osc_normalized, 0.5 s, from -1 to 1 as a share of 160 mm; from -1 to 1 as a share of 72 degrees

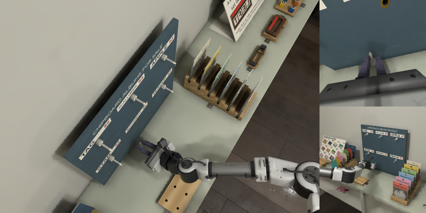R 978 -6 83, 88 14 -45, 15 -99 -1, 17. Base. Camera 736 147 1162, 26 -27 -93, -73 -68 0

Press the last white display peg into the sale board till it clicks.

[-0.026, -0.056, 0.133, 0.259, -0.085, -0.240, 0.99, 0.000, 0.000, 0.000]
